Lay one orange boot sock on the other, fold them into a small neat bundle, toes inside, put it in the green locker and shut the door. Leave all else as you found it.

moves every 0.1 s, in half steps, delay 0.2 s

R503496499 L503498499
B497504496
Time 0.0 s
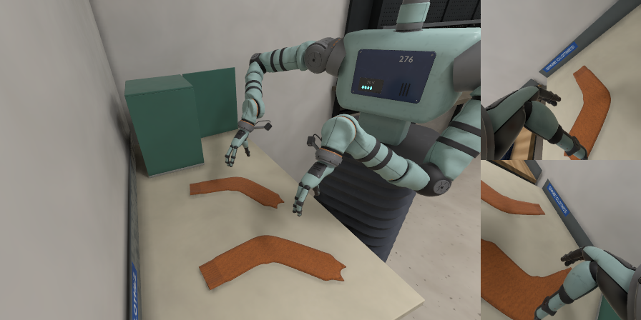C531 R493616445500600500428500430080t513490603i518589604m503590605e519541528 L540606369500600500572500570081t513510603i518411604m503411605e622597377

B490515485
B483525475
B481527472
B486520479
hold
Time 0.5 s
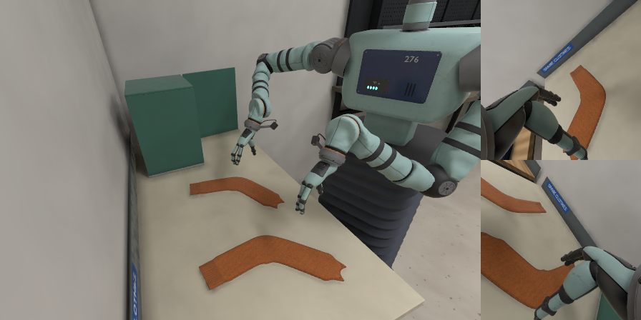C531 R505616450500600500424500435080t513490603i518589604m503590605e535541532 L547606372500600500576500565081t513510603i518411604m503411605e630597374

L482502502
hold
hold
hold
hold
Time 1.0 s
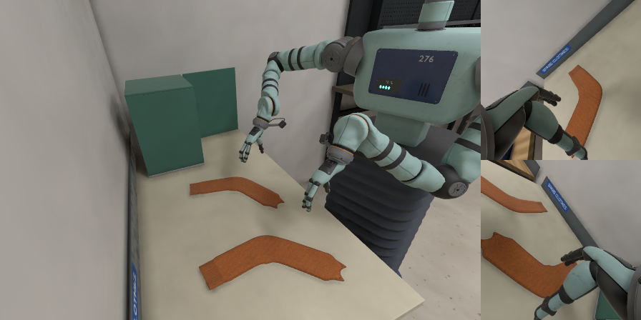C531 R506617452501600500423501436080t513490603i518589604m503590605e539541532 L547606373501600500577499564081t513510603i518411604m503411605e630596373

hold
hold
hold
hold
R483494496500504500500t500504501i500497501m500496500 Lt500497501i500503501m500504500
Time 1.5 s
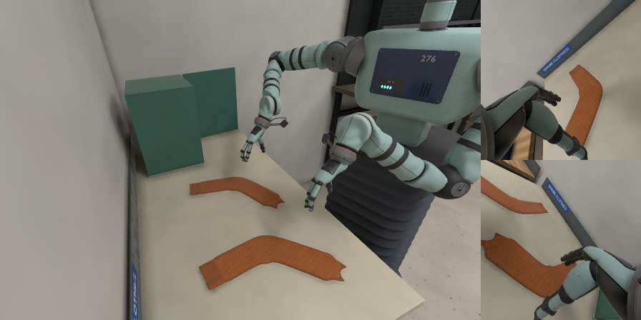C531 R508616451500600500423500436080t513490603i518589604m503590605e539541532 L549606372500600500577500564081t513510603i518411604m503411605e631597374

R469486489500508500500t500509501i500491501m500491500 Lt500491501i500509501m500509500
R444482483500514500500t500511501i500489501m500488500 Lt500488501i500511501m500512500
R420478476500520500500t500513500i500488500m500488500 Lt500488500i500512500m500512500
R408476476500522500500t500511500i500490500m500488500 Lt500489500i500510500m500512500
R406476476500522500500t500512500i500489500m500488500 Lt500489500i500511500m500512500
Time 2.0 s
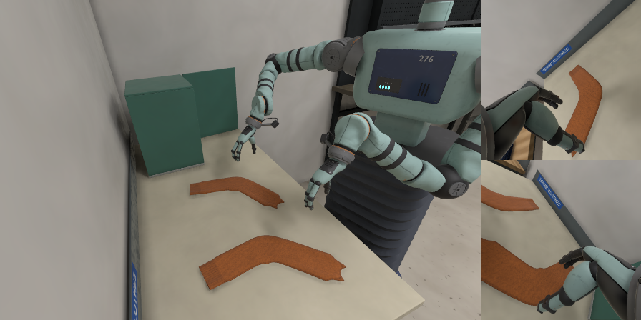C531 R497614449501600500418501443068t513499605i518579606m503580605e536542530 L548606373500600500577500564068t513501605i518421606m503420605e631597374

R406476476502524501500t500513500i500489500m500488500 Lt500487500i500511500m500512500
R406474476502524501500t500506500i500490500m500493500 Lt500497500i500504500m500504500
R408474476499522502500t500504500i500495500m500495500 Lt500491499i500504499m500502499
R408474476499522502500t500503500i500497500m500497500 Lt500500499i500503500m500502500
R408474476501524503500t500505499i500496499m500497499 Lt500496500i500504500m500504500
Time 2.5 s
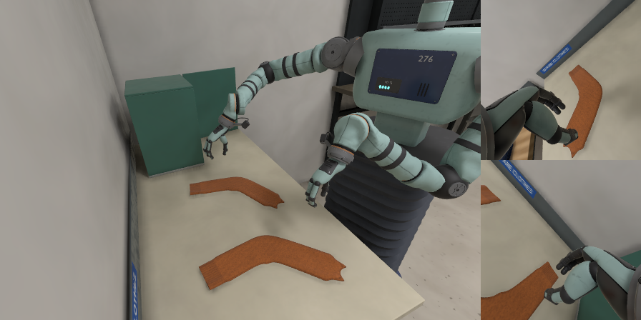C531 R470608442502600500408502462037t513514605i518564606m503564605e527549517 L548606373500600500577500564041t513487605i518434606m504434605e631597374

R412476478501522503500t500501500i500499500m500498500 Lt500495500i500504500m500502500
R433482482501516503500t500504499i500497499m500498499 Lt501483497i500511498m500505499
R457488489501512503500t500499500i500501500m500500501 Lt499500500i500501500m500501500
R481492497 Lt500503500
R497494501t500499500
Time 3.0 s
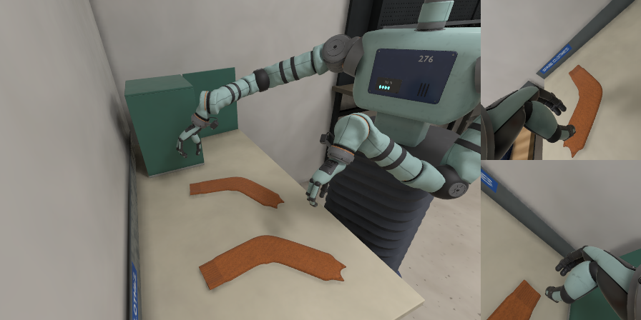C531 R448603436503600500402503479030t513518604i518560605m504561605e518553499 L548606372500600500577500564023t513476603i518443605m504439605e631597374

hold
R503496499
hold
hold
R504494501 L504496498
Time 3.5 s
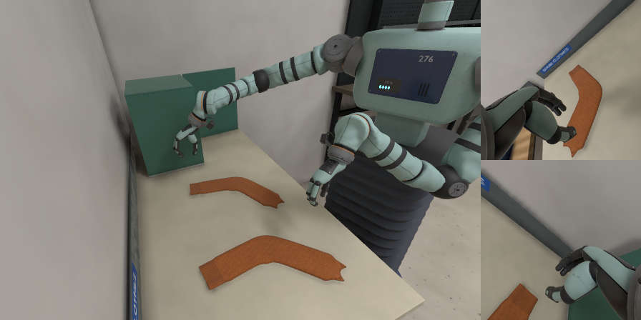C531 R446603436502600500402502481031t513517604i518561605m503562606e518553496 L548606373500600500577500564032t513483604i518439605m504438605e631597374

R506492499 L506494499
L506496499
hold
hold
hold
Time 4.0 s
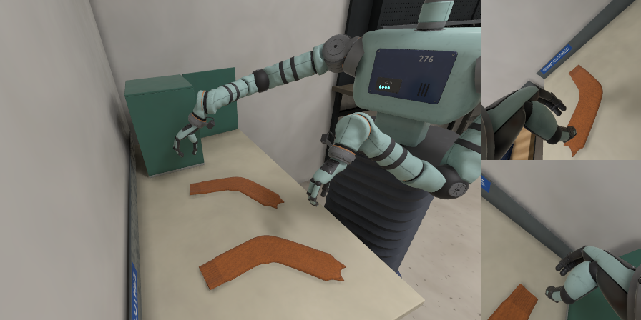C531 R446602436502600500402502481031t513517604i518561605m503562606e518553496 L548606372500600500577500564032t513483604i518439605m504438605e631597374

L495496511500508500500
L474492540501528503500
L450488580504556505500e463476466
L440486616504584505500e446460448
L446490637503602502500e434442437
L463500636503608499500e425424432
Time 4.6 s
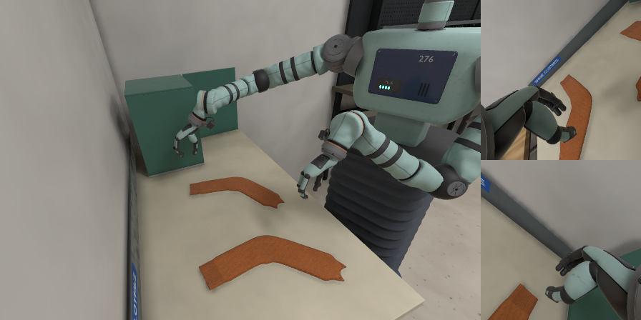C531 R446602436502600500402502481031t513517604i518561605m503562606e518553496 L542605382499600501589501545032t513483604i518439605m504438605e627594370

L481506617503604499500e424408430
L489506579503590499500e428396438
L486500539504572501500e438392449
L478490507506550502500e449396461
R504496501 L470482487506532506500e461408472
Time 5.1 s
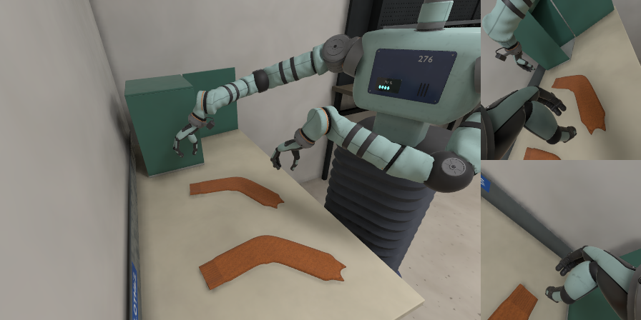C531 R446602436502600500402502481031t513517604i518561605m503562606e518553496 L532606414501600500589499455032t513483604i518439605m504438605e607572354

L470478480504518508500e473430482
L479480484503508507500e487458491
L493488493502504504500e495484497
hold
hold
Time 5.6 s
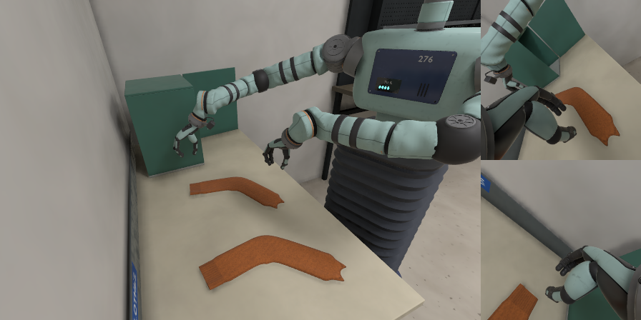C531 R446602436502600500402502481031t513517604i518561605m503562606e518553497 L524603413497600503573504432032t513483604i518439605m504438605e597551347

L503496499
L503498499
R503504499 L503504499
R503518499e499526494 L503518499e499528502
R503532499e498546496 L504532501e498548499
R503544499501500498500e498558496 L503544499501500498500e497558498
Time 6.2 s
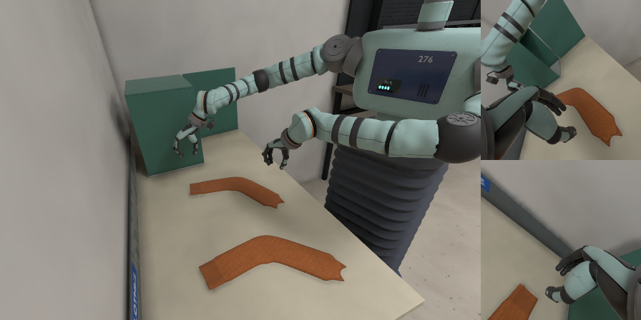C531 R446603436502600500402502481031t513517604i518561605m503562606e518553496 L524603412496600503572505431032t513483604i518439605m504438605e597551347

R502548501e498556496 L501548498e497558498
R503546499e498552499 L503544499e495554497
R503538499e497548498 L504540501e494550494
R504536501e496546499 L504538501e494548494
R504534501e496546499 L504536501e492548494
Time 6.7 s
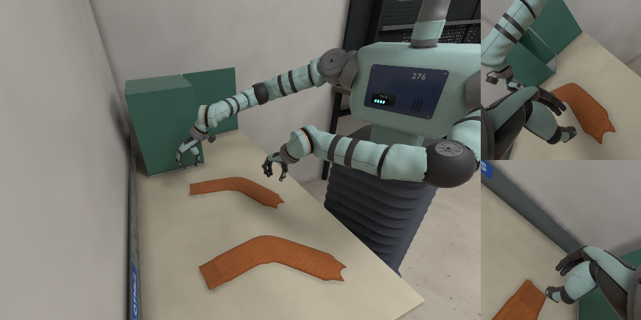C531 R446616436503600500402503481031t513517604i518561605m503562606e517567496 L524616412497600504572505431032t513483604i518439605m504438605e597566346

R502536501e496546499 L503536499e492548494
R503536499e496544499 L503534499e492546494
R503532499e494542501 L503534499e493544493
R503532499e494542501 L503536499e491546492
R504530501e494544501 L503532499e489546491
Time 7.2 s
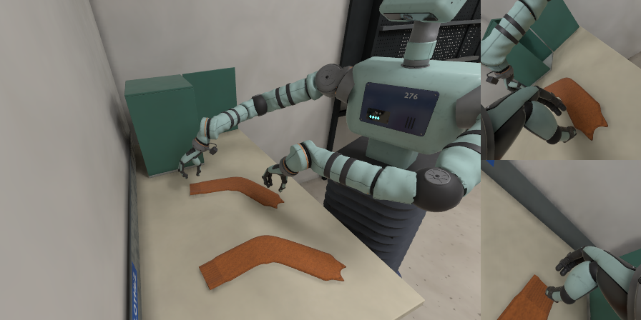C531 R446628436503600500402503481031t513517604i518561605m503562606e517580497 L524627412497600504572505431032t513483604i518439605m504438605e595579344

R504522501e493540503 L503522499e488540490
R503508499e494526501 L503510499499500502500e491526492
R503496499499500502500 L503498502
hold
hold
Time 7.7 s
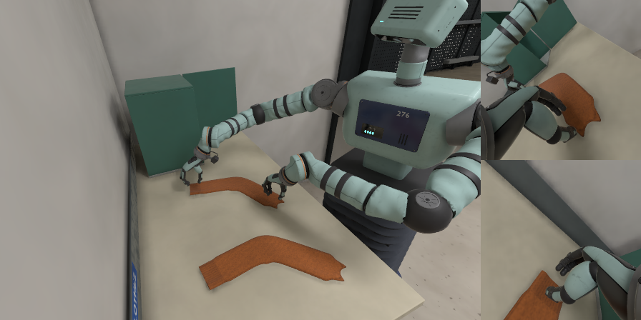C531 R446635436503600500402503481031t513517604i518561605m503562606e515590499 L524635412497600504572505431032t513483604i518439605m504438605e593590341

hold
hold
R502508497 L502510497
R502518497 L503520495
R504528498502500501500 L503528495
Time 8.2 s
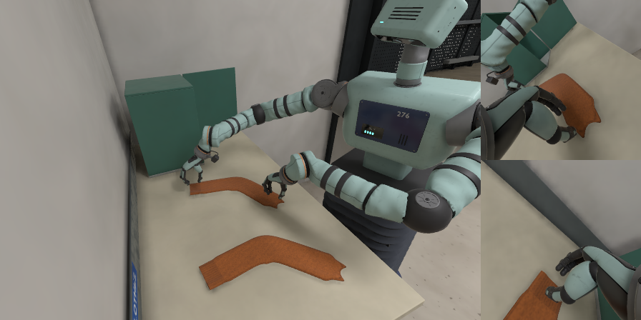C531 R446635436502600500402502481031t513517604i518561605m503562606e515589499 L524635413496600503572505431032t513483604i518439605m504438605e593590341

R505534496 L502534497502498501500
R505530496 L504532498
R504524498 L504526498500500500500
R503518499 L503518499
R504510501 L503510499
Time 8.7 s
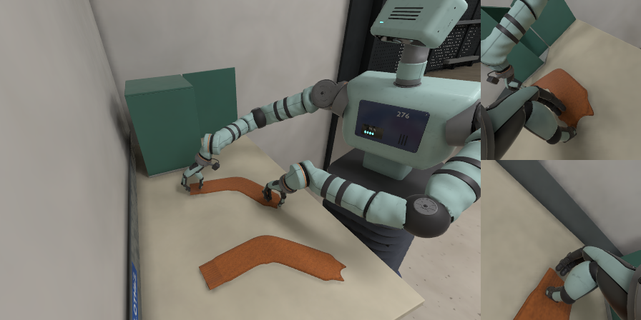C531 R446643435502600501402502481031t513517604i518561605m503562606e516593497 L524643412496600504573506432032t513483604i518439605m504438605e595594342

R504504501 L503504499
Lt500500501
hold
Lt500501501
Rt500502500i500498500m500497500 Lt500498500i500503500m500502500
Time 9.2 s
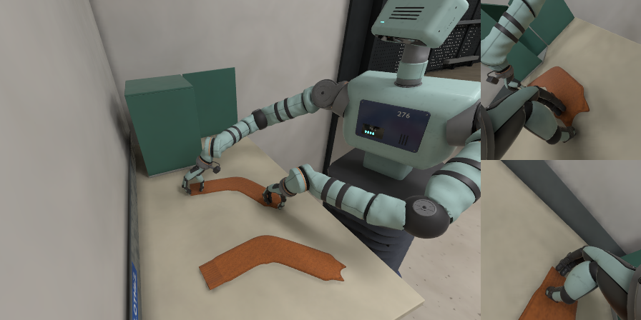C531 R447645435501600500402501481031t513517604i518561605m503561605e517595496 L524645411496600504573505431031t513482604i518439605m504438605e595596343

Rt500504500i500496500m500495500 L500504500t500495500i500505500m500505500
R504504501 L499504502i500505500
R506504502i500496500m500496500 L499504502i500505500m500505500
R508502503t500503500i500496500m500496500 L498504503t500494500i500505500m500505500
R508502503m500496501 L497504505t500494500i500505500m500505500
R508502503t500503501i500496501 L497504505t500493500i500506500m500505500
